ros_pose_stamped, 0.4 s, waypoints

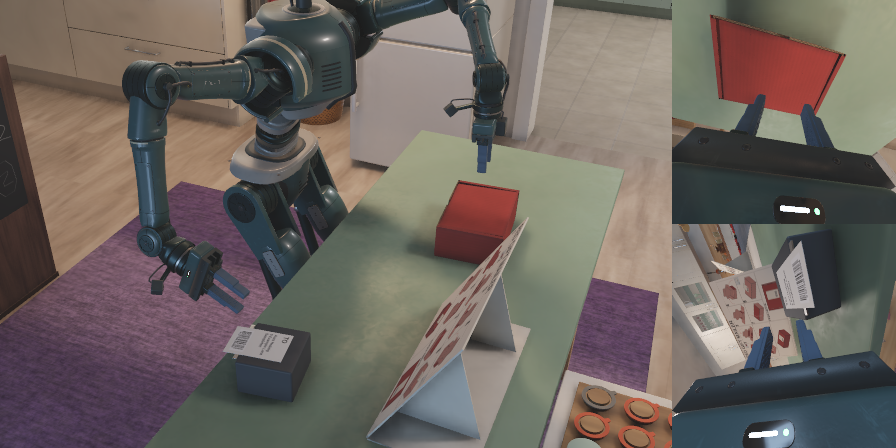R 190 -616 906, 93 -8 -37, -37 0 -93, 34. L 496 7 977, 5 0 -100, -9 100 0, 51. Base. Camera 842 -1604 1812, -35 77 -53, 91 42 0
right_pose: {position: {x: 0.1900, y: -0.6155, z: 0.9056}, orientation: {x: -0.567, y: 0.602, z: -0.421, w: 0.373}}
right_gripper: {position: 0.0338}
left_pose: {position: {x: 0.4963, y: 0.0068, z: 0.9768}, orientation: {x: -0.044, y: 0.999, z: 0.000, w: 0.026}}
left_gripper: {position: 0.0507}
base: {forward: 0.0000, left: 0.0000, turn_left: 0.000}

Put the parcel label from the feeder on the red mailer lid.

right_pose: {position: {x: 0.1448, y: -0.6811, z: 0.9109}, orientation: {x: -0.620, y: 0.589, z: -0.370, w: 0.364}}
left_pose: {position: {x: 0.4964, y: 0.0068, z: 0.9766}, orientation: {x: -0.044, y: 0.999, z: 0.000, w: 0.026}}
base: {forward: 0.0000, left: -0.0001, turn_left: 0.000}
